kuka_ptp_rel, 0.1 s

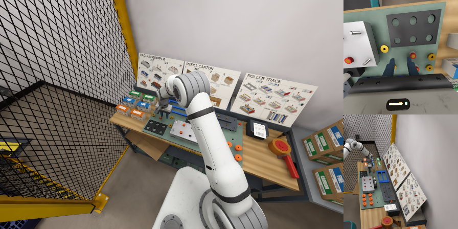R joints -51 51 86 0 43 45, 444 477 872, -1 -1 -100, -10 99 -1, 33. Torso joints 549. Base. Camera -9 185 1573, 55 28 -79, 46 -89 0

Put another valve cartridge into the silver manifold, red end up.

PTP_REL {A1 -0.62, A2 1.51, A3 -2.00, A4 0.00, A5 0.48, A6 0.63}
